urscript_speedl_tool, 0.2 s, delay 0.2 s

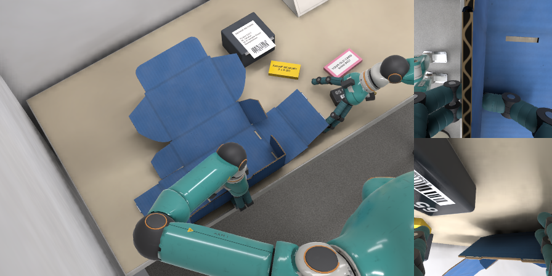R 188 1483 889, -75 66 0, 6 6 -100, 126, tips 0 -75 146, 12 74 146, -12 73 147. L -56 1515 635, -1 100 0, -54 -1 84, 0, tips 0 6 127, 12 -9 129, -12 -9 128. Base. Camera 2315, -8 88 47, 100 9 0

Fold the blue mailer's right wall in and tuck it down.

speedl(in_tool([-0.086, -0.006, -0.001, -0.32, -0.05, -0.10]), a=5) # right
rq_move(0) # right
set_thumb([0.000, 0.000, 0.000]) # right
set_index([0.000, 0.000, 0.000]) # right
set_middle([0.000, 0.000, 0.000]) # right
speedl(in_tool([-0.001, -0.002, 0.004, 0.00, 0.00, 0.00]), a=5) # left
rq_move(255) # left
set_thumb([0.000, 0.000, 0.000]) # left
set_index([0.000, 0.000, 0.000]) # left
set_middle([0.000, 0.000, 0.000]) # left
set_base([0.000, 0.000, 0.00])
